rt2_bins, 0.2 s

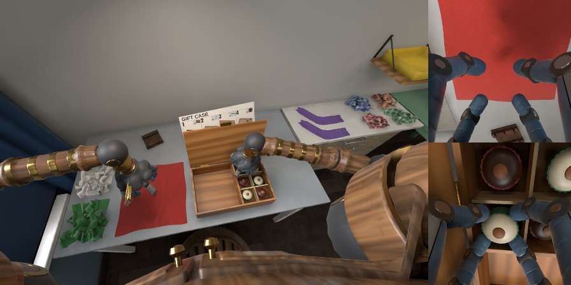R 464 -235 88, 10 2 -99, -70 72 -6, 44, tips 0 -32 179, 33 -1 178, 0 32 178, -31 -1 179. L 412 231 199, 0 0 -100, -69 72 0, 57, tips 0 38 179, 38 0 179, 0 -39 179, -39 0 179. Base. Camera 105 -14 910, 55 -11 -83, -19 -98 0

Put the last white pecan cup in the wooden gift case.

0 128 128 129 128 128 128 196 128 124 130 134 128 130 128 134 130 123 128 130 128 128 128 128 128 128 181 128 128 128 128 128 128 128 128 128 128 128 128 128 128 128
